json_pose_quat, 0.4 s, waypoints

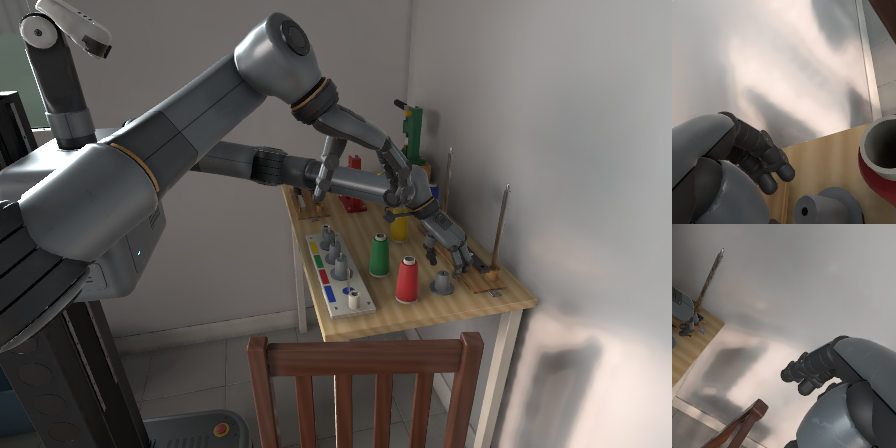R 514 -208 385, 0 1 -100, 100 0 0, 96, tips 17 -13 122, 29 106 123, 6 107 125, -18 107 121. L 771 35 67, 15 12 -98, -62 79 0, 48, tips 17 -14 124, 26 -79 125, 6 -79 124, -13 -40 66. Base. Camera 411 -766 628, 11 88 -47, 99 -13 -2
{"right": {"position": [0.514, -0.208, 0.385], "rotation": [0.000, -0.707, -0.707, -0.004], "gripper": 0.096, "thumb": [0.017, -0.013, 0.122], "index": [0.029, 0.106, 0.123], "middle": [0.006, 0.107, 0.125], "ring": [-0.018, 0.107, 0.121]}, "left": {"position": [0.771, 0.035, 0.067], "rotation": [0.093, -0.324, 0.941, 0.032], "gripper": 0.048, "thumb": [0.017, -0.014, 0.124], "index": [0.026, -0.079, 0.125], "middle": [0.006, -0.079, 0.124], "ring": [-0.013, -0.040, 0.066]}, "base": [0.000, 0.000, 0.000]}

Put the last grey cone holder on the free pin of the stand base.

{"left": {"position": [0.769, 0.035, 0.037], "gripper": 0.035, "thumb": [0.017, -0.021, 0.124], "index": [0.025, -0.070, 0.125], "middle": [0.006, -0.072, 0.125], "ring": [-0.013, -0.041, 0.066]}}
